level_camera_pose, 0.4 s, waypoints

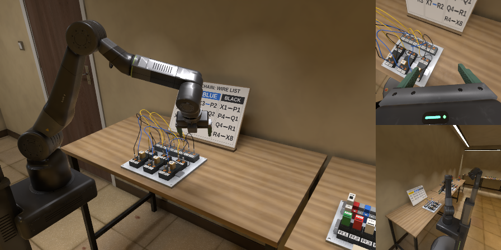R 5 462 998, 7 81 58, 99 0 -11, 100. Base. Camera 677, -2 39 92, 100 5 0
R501615500507581558599500489100 B500500500

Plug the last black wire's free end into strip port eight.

done
